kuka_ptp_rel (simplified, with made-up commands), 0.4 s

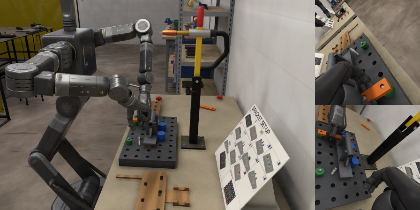R joints 85 90 -94 109 110 -51 -40, 377 -381 171, 0 1 -100, 64 77 1, 42, tips 15 18 124, 24 75 125, 6 75 125, -10 40 66, -22 39 59. L joints 103 6 -143 103 51 1 41, 346 -47 40, 1 -2 -100, 1 100 -2, 21, tips 15 -28 124, 24 -64 126, 6 -64 125, -10 -42 56, -22 -42 51. Torso joints 374. Base. Camera 519 -1345 670, -6 92 -39, 100 7 0

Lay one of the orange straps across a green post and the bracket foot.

L: PTP_REL {A1 -0.10, A2 0.06, A3 0.03, A4 -0.01, A5 -0.05, A6 -0.05, A7 -0.05}
L: GRIP(29.7)
L: SET_thumb({thumb_x -1.4, thumb_y 22.4, thumb_z 5.0})
L: SET_index({index_x 0.7, index_y -15.1, index_z 3.4})
L: SET_middle({middle_x 0.4, middle_y -13.5, middle_z 3.1})
